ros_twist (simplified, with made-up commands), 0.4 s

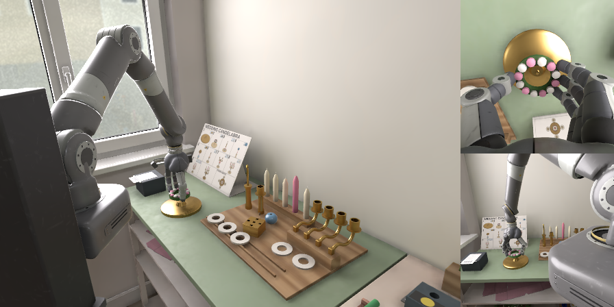R 627 -37 840, 1 1 -100, 85 53 1, 81, tips 0 -53 176, 30 43 178, 0 51 178, -30 44 178. Base. Camera -497 -482 1405, 93 18 -33, 18 -98 -5

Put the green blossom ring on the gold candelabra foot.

twist: {linear: {x: 0.003, y: -0.002, z: -0.058}, angular: {x: -0.02, y: 0.00, z: 0.00}}
gripper: {position: 0.066}
thumb: {thumb_x: 0.000, thumb_y: 0.000, thumb_z: 0.000}
index: {index_x: 0.000, index_y: 0.000, index_z: 0.000}
middle: {middle_x: 0.000, middle_y: 0.000, middle_z: 0.000}
ring: {ring_x: 0.000, ring_y: 0.000, ring_z: 0.000}
cmd_vel: {linear: {x: 0.000, y: 0.000}, angular: {z: 0.000}}
